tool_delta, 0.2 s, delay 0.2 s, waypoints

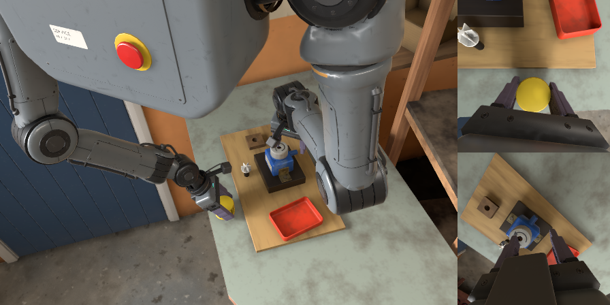R 102 844 759, 5 98 17, 91 2 -42, 64. L -90 965 641, 47 88 3, 6 0 -100, 58. Base. Camera 998, -7 75 66, 100 9 0

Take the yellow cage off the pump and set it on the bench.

R501475499490486574500 L496499508500500500489 B500500500
